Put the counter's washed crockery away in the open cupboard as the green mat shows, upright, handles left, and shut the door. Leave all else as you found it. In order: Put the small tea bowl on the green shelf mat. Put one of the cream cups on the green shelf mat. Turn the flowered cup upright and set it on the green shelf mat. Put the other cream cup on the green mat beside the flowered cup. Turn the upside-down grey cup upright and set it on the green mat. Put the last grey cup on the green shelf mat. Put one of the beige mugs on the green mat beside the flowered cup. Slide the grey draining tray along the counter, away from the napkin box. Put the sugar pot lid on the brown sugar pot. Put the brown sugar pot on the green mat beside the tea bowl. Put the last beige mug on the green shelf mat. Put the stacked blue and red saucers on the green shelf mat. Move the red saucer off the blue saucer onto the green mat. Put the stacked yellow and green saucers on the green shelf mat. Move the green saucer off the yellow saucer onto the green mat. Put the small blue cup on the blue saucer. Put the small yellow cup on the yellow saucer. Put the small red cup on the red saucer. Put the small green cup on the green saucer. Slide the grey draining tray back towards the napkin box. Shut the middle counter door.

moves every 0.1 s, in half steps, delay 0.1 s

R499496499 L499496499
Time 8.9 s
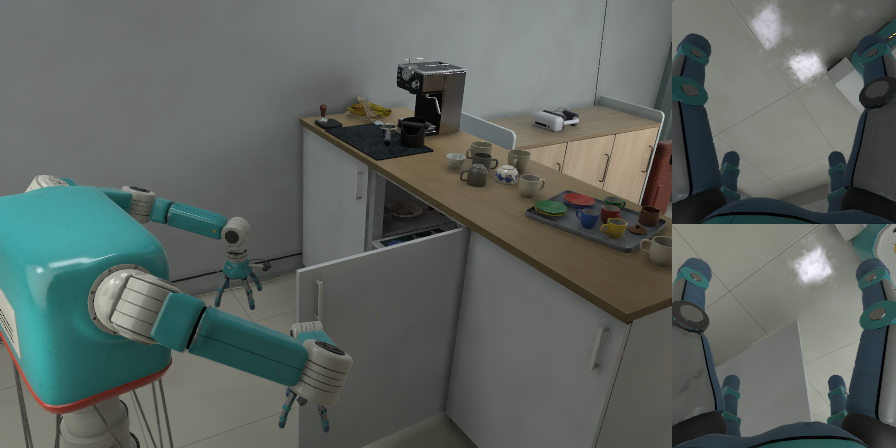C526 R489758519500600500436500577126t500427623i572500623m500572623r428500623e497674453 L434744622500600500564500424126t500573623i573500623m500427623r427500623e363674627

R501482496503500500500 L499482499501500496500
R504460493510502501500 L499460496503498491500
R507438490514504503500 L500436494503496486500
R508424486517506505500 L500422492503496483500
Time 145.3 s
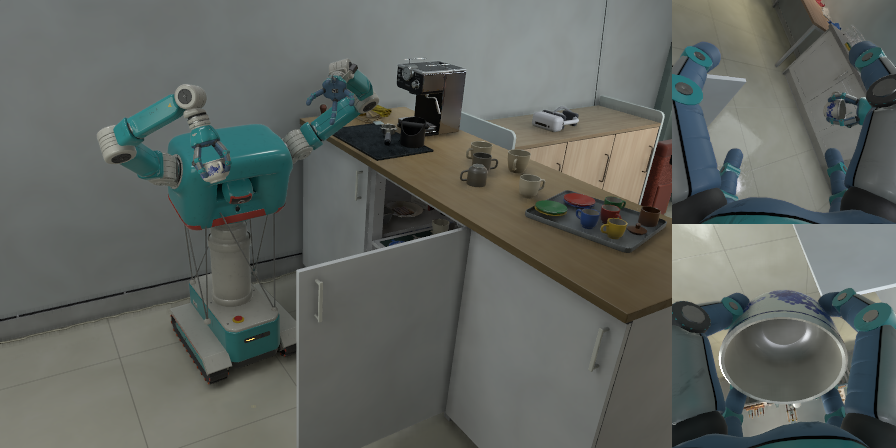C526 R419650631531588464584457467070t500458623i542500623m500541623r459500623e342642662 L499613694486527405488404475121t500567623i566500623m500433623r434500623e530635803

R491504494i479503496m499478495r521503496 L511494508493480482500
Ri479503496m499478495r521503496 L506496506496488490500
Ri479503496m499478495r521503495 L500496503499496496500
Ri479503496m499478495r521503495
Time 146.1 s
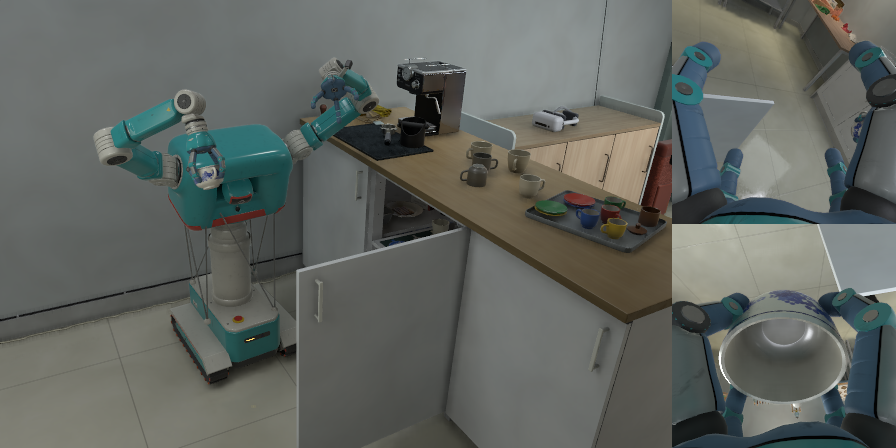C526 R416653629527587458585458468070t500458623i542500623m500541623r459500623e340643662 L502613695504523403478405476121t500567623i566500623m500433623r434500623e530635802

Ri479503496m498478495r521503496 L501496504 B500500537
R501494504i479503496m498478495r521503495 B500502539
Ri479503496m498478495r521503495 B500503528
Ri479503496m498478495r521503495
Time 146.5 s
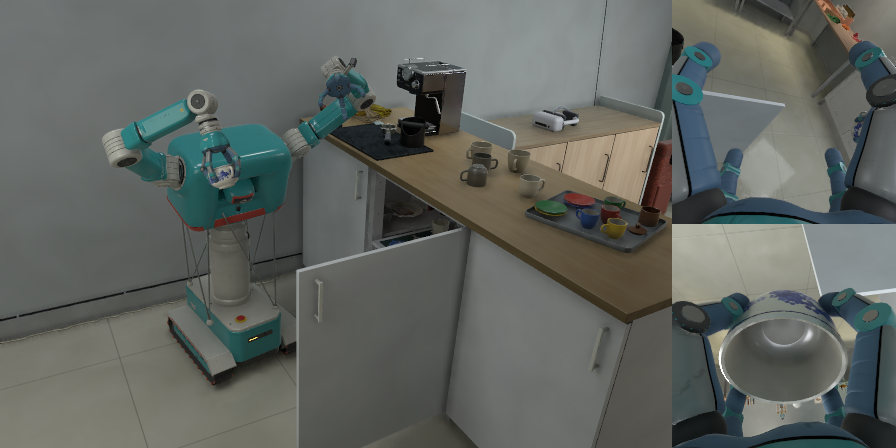C526 R429652630531587460587458475070t500458623i542500623m500541623r459500623e350643656 L508613704513523404481405475121t500567623i566500623m500433623r434500623e527635813

R494496500i479503496m498478495r521503495 L496496501
Ri479503496m498478495r521503495
Ri479503496m498478495r521503495
Rt500514497i479503496m498478495r521503495
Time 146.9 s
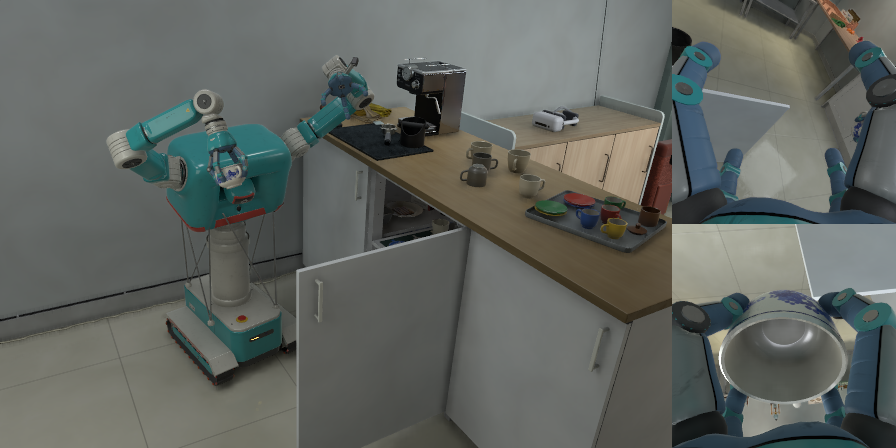C526 R431652631532587461588458477070t500458623i542500623m500541623r459500623e352643655 L509613705515523404481405474121t500567623i566500623m500433623r434500623e526635815

Ri479503496m498478495r521503495 L499498501
Ri479503496m498478495r521503495
Ri479503496m498478495r521503495
Ri479503496m498478495r521503495
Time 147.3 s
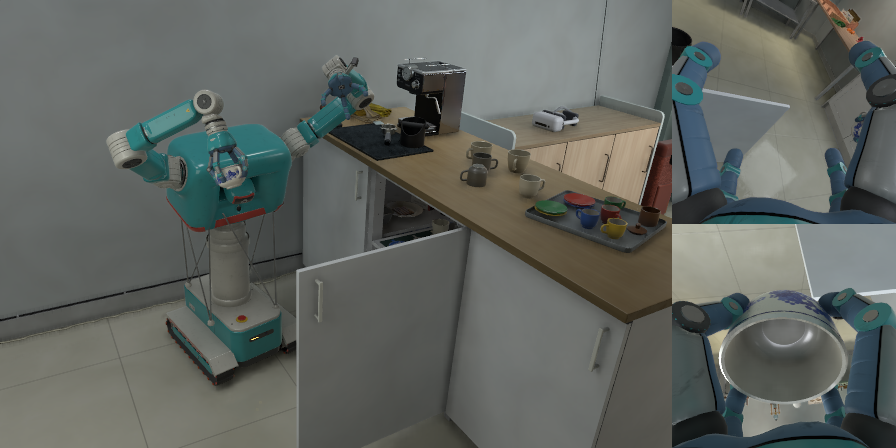C526 R431652631531587461588458477070t500458623i542500623m500541623r459500623e352643655 L510613705515523404481405474121t500567623i566500623m500433623r434500623e526635815

Ri479503496m498478495r521503495
Ri479503496m498478495r521503495 B500500500
R501500501500498500500i479503496m498478495r521503495
R504506501500496500500i479503496m498478495r521504495
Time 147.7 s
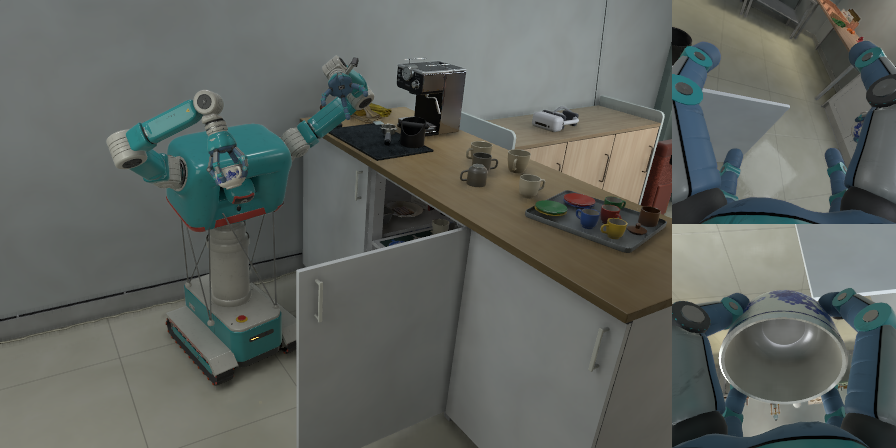C526 R431653631531587461588458477070t500458623i542500623m500541623r459500623e352643655 L509613705515524404481405474121t500567623i566500623m500433623r434500623e526635816

R508514500500492503500i479504496m498478495r521504495
R513520498500490503500i479504496m498478495r521504495e510516490
R517526500499486504500i479504496m498478495r521504495e512526484
R520534500500482506500i479504496m498478495r521504495e514528483
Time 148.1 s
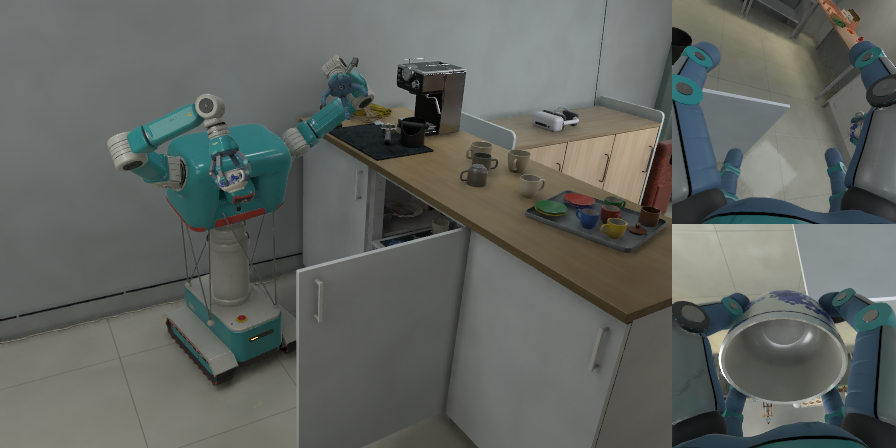C526 R433656630532587463589459482070t500458623i542500623m500541623r459500623e353645654 L510613705515524404481405474121t500567623i566500623m500433623r434500623e526635815

R523540500500478506500i480504496m498478495r521504495e514530483
R524548501499474507500i480504496m498478495r521504495e515536481
R528556502497472509500i480504496m498478495r521504495e521546478
R531564502497468509500i480504496m498478495r521504495e524550478
